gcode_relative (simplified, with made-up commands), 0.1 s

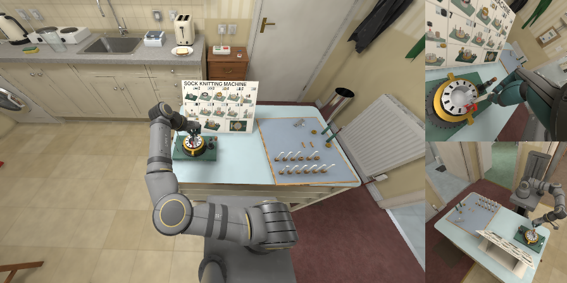R 423 254 173, 0 0 -100, 43 -90 0, 0, tips 13 35 105, 14 44 106, 6 38 53. Base. Camera 12 162 697, 59 1 -81, 2 -100 0

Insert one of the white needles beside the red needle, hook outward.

G91 G1 X-0.4 Y-1.0 Z-0.5 A-0.1 B0.0 C1.5 S0.0
